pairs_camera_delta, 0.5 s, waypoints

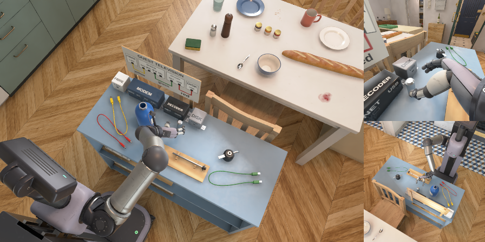R -29 22 1364, 27 -32 91, 92 36 -15, 60, tips 13 3 105, 20 75 106, 5 76 105, -8 34 56. Base. Camera 1352, 1 -42 -91

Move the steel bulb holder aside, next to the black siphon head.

position x=+16 y=-4 z=+66 grip=+1 thumb thumb_x=+0 thumb_y=+0 thumb_z=+0 index index_x=+0 index_y=+0 index_z=+0 middle middle_x=+0 middle_y=+0 middle_z=+0 ring ring_x=+0 ring_y=+0 ring_z=+0 | base forward=+0 left=+0 turn_left=+0.0
